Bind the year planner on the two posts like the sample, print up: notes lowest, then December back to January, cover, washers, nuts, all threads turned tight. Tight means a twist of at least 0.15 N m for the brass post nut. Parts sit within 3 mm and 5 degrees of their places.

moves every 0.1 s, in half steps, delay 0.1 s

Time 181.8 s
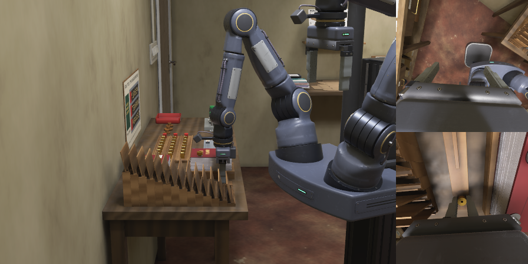C515 R518655653499600500501500600020e533520662 L572550524500600500463500593110e639511559

R502458500500442500500
R502460500500414500500
R500462502500396500500
R500464504500392500500
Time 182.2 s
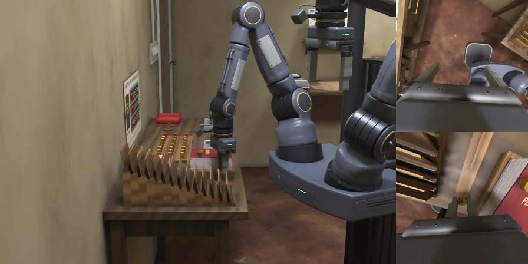C515 R518647653499600500454500589020e540516671 L572550524500600500463500593110e639511559

R501464506500388500500
R503466512500388500500
R502468520500388500500
R502470526500388500500
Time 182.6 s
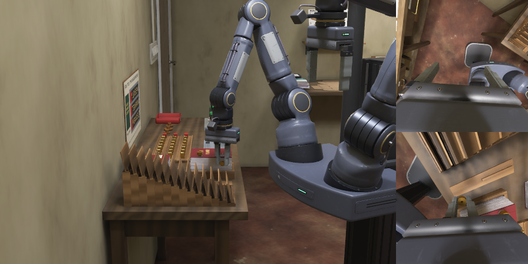C515 R518639655500600500403500525020e547514684 L572550524500600500463500593110e639511559

R503470530500388500500
R503472530500388500500
R503472530500388500500
R503472530500388500500
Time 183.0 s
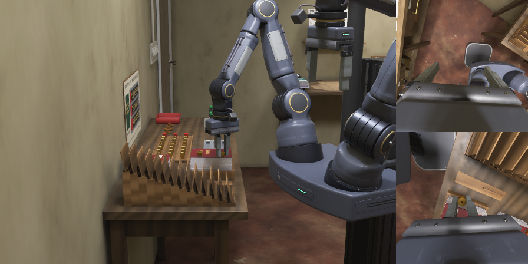C515 R518633661500600499416500446020e555513691 L572550524500600500463500593110e639511559

R501474532500394500500
R501476532500406500500
R501484538500428502500
R503494540500460502500
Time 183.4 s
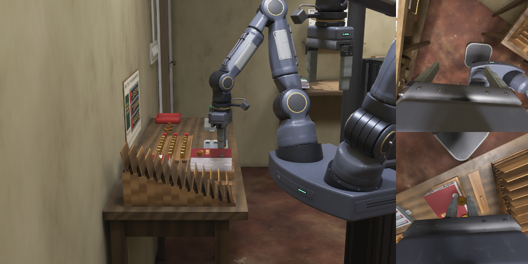C515 R518628668500600500474500403020e563512695 L572550524500600500463500593110e639511559

R502498526
R503498510500496500500
hold
R502500500
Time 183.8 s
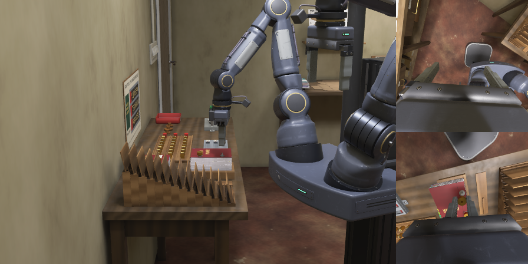C515 R519627672500600500486500401020e567512696 L572550524500600500463500593110e639511559

hold
hold
hold
R500500500
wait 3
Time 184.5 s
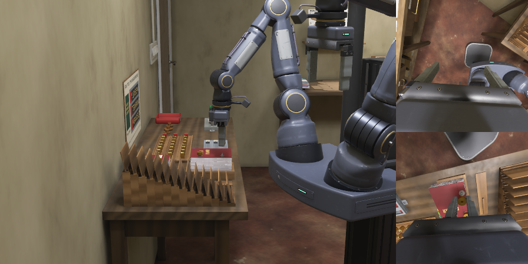C515 R518628672500600500486500401020e567512696 L572550524500600500463500593110e639511559

R502514500
R502526500
R502528500
R500520500
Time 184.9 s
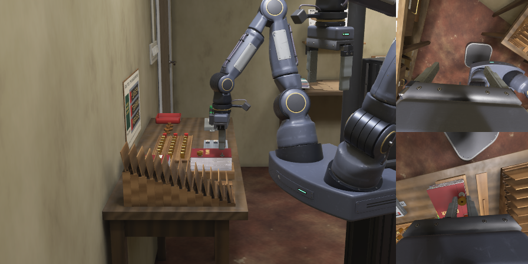C515 R519631672500600500486500401020e564512695 L572550524500600500463500593110e639511559

R502514500
R502508500
R502508502
R500508502
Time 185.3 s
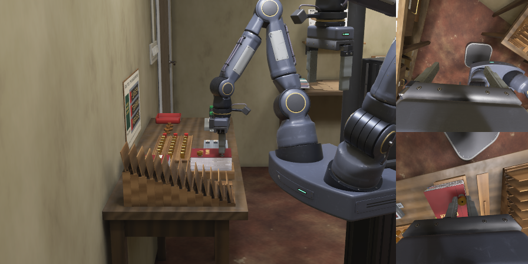C515 R519634672500600500486500401020e560513695 L572550524500600500463500593110e639511559

R500508500
R502506500
hold
hold
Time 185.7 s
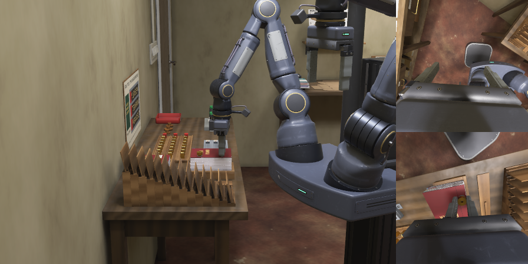C515 R518636672500600500486500401020e558513694 L572550524500600500463500593110e639511559

R502500500500548500500
R502500500500598500500
R502500502500616500500
R502500502500620500500
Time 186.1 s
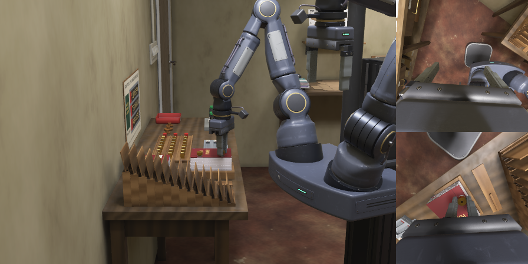C515 R518636672500600500443500418020e558513694 L572550524500600500463500593110e639511559

R502500502500618498500
R502500502500622498500
R502500502500620500500
R502500502500620500500
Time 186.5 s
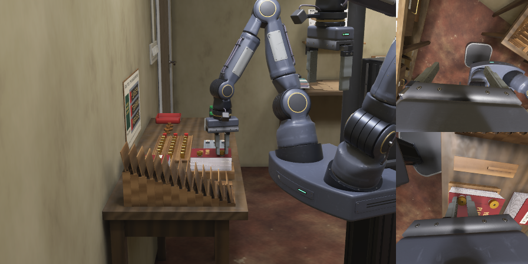C515 R518636672500600500400500491020e558513693 L572550524500600500463500593110e639511559

R502500502500622498500
R504500502500622498500
R504500502500622498500
R504500500500622498500
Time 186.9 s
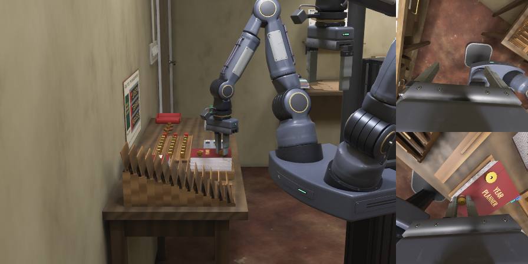C515 R518636672500600500431500572020e558513693 L572550524500600500463500593110e639511559

R504500500500618498500
R504500500500620498500
R504500500500622500500
R504500500500620500500
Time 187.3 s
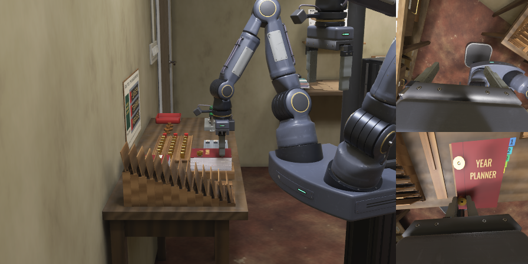C515 R518636672500600500513500599020e558512691 L572550524500600500463500593110e639511559

R504500500500620500500
R504500500498618500500
R504500500498618500500
R502500500500622498500
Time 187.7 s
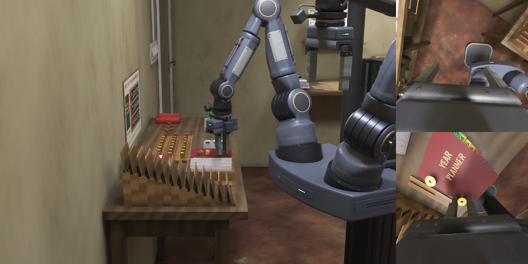C515 R518636672500600500585500553020e558512690 L572550524500600500463500593110e639511559

R502500500500620498500
R502500500500618500500
R502500500500618500500
R502500500500616500500
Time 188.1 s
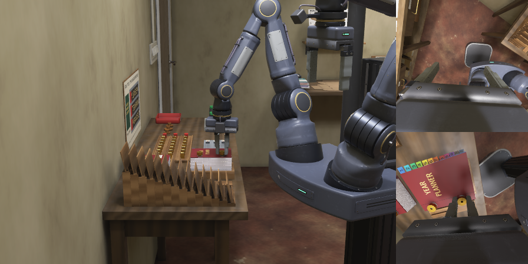C515 R518636672500600500595500467020e558512689 L572550524500600500463500593110e639511559

R502500500500590500500
R502500500500566500500
R502500500500552500500
R502500500500548500500e500496480
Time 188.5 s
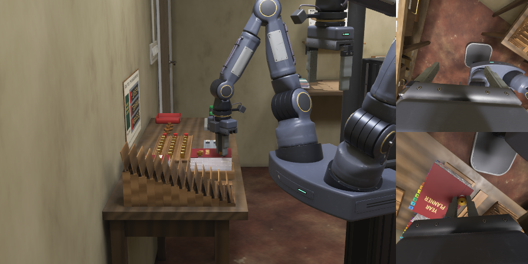C515 R519636672500600500559500419020e558511687 L572550524500600500463500593110e639511559

R502500500500550500500
R502500500500556500500
R502500500500560500500
R502500500500562500500
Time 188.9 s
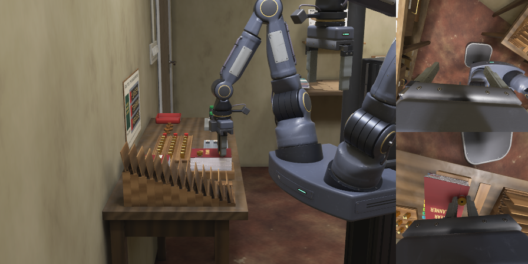C515 R519636672500600500522500403020e558510679 L572550524500600500463500593110e639511559

R500500500500552500500
R500498500500528500500
hold
hold
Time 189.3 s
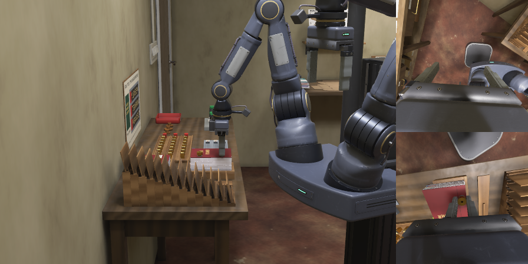C515 R518636672500600499493499400020e557510666 L572550524500600500463500593110e639511559

R500500502500500500512
hold
hold
hold
R502498502500494500500e499500490
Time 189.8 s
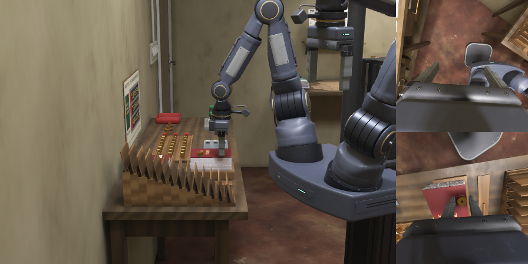C515 R518636672500600499493499400032e557510666 L572550524500600500463500593110e639511559

R504498500500456500500e501500486
R504500500500410500500e499500494
R502500500500386500500
R502500502500378500500
